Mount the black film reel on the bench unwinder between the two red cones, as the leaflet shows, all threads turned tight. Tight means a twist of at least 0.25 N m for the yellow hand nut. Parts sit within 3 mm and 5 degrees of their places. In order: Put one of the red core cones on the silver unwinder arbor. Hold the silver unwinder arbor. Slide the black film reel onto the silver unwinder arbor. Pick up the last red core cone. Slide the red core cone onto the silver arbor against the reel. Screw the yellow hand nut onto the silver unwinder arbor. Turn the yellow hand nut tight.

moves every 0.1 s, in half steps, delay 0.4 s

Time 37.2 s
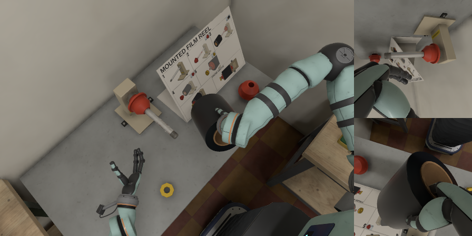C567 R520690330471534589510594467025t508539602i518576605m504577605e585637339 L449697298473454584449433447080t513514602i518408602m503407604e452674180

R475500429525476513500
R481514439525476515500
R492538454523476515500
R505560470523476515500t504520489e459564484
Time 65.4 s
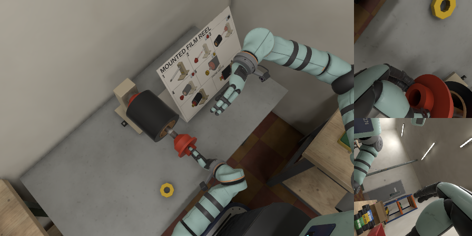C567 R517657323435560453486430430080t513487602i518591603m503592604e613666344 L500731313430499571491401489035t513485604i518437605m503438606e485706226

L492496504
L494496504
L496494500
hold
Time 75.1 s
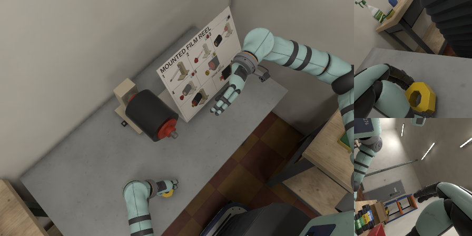C567 R517657323435560453486430430080t513487602i518591603m503592604e613666344 L476764282499600500409500459046t513491605i517433605m503432605e476711206

L515478515517502521500
L523470523526504531500e511520479
L529462529530506537500e517522483
L532460533532506541500
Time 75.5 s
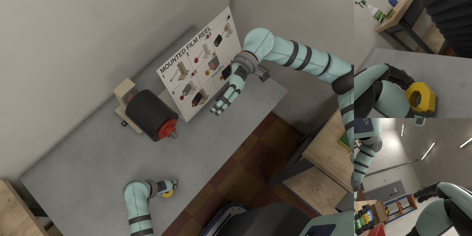C567 R517657323435560453486430430080t513487602i518591603m503592604e613666344 L476763282498600501409499459046t513492605i518433605m503433605e476711206

L530462535532506541500
L530462535532506541500
L530462533534506542500
L528464533534508542500
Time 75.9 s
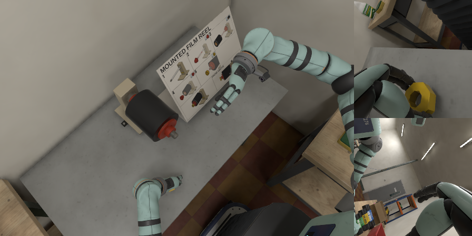C567 R517657323435560453487430430080t513487602i518591603m503592604e613666344 L480756289474594521410484461046t513492605i518434605m503433605e479716201

L528464533534508540500
L528464533534506540500
L528464535532506543500
L528466533532506543500e532518506
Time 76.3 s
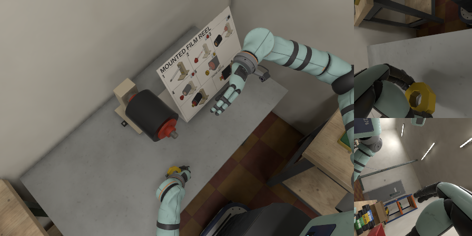C567 R517657323435560453487430430080t513487602i518591603m503592604e613666344 L487747299446570547417463458046t513492605i518434605m503433605e484720200

L526468535534506542500
L524468535534506542500
L520470535532506539500
L500478538521504527500t501469493m501511498
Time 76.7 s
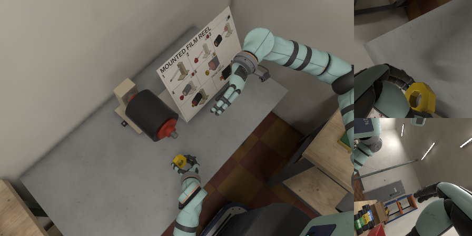C567 R517657323435560453487430430080t513487602i518591603m503592604e613666344 L492738308431536563429450451046t513492605i518434605m503433605e490724201

L480490537511502516500
L481496521
L490498504
hold
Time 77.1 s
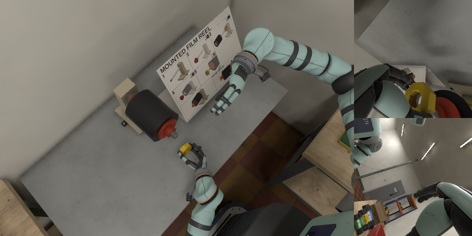C567 R517657323435560453487430430080t513487602i518591603m503592604e613666344 L496732316428504570440445442046t513492605i518434605m503433605e494725205

hold
hold
hold
L500500498
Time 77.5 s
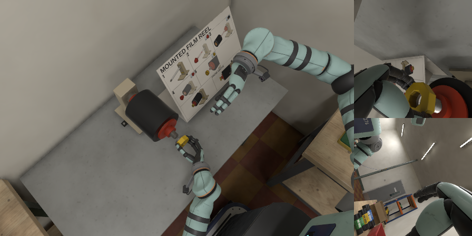C567 R517657323435560453486430430080t513487602i518591603m503592604e613666344 L493731320429499570442444441046t512491605i518434605m504433606e493723207

hold
hold
hold
L498496498
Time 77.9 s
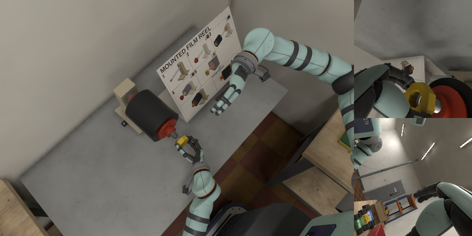C567 R517657323435560453486430430080t513487602i518591603m503592604e613666344 L493731320429499570442444441046t512491605i518434605m504433606e493723207

L494496502
L492496504
L492496506502502502500
L492498506
L492498504
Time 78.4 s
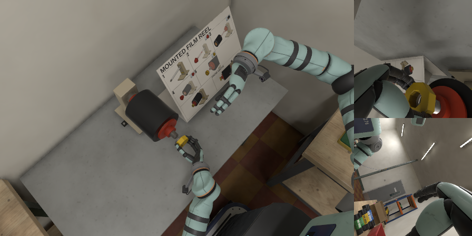C567 R517657323435560453487430430080t513487602i518591603m503592604e613666344 L492731321429499570442444441046t512491605i518434605m504433606e493723207

L494496504
L492496504t503469493m500512497
L492496504
L492496504
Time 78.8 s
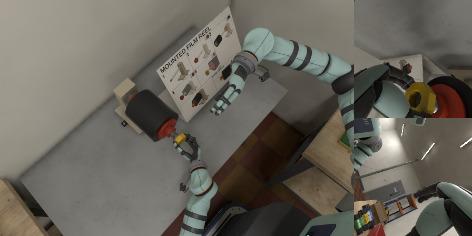C567 R517657323435560453486430430080t513487602i518591603m503592604e613666344 L490731323429498571442444441046t512491605i518434605m504433606e492722208

L492496504
L492496504
L492496502
L498498498
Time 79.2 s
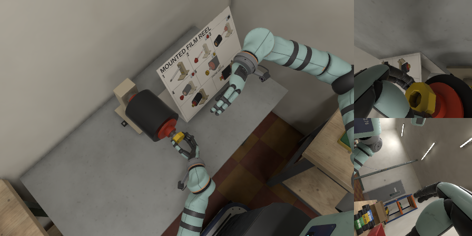C567 R517657323435560453486430430080t513487602i518591603m503592604e613666344 L488731324429498571442444441046t513491605i518434605m504433605e491721210

hold
L498496498
hold
hold
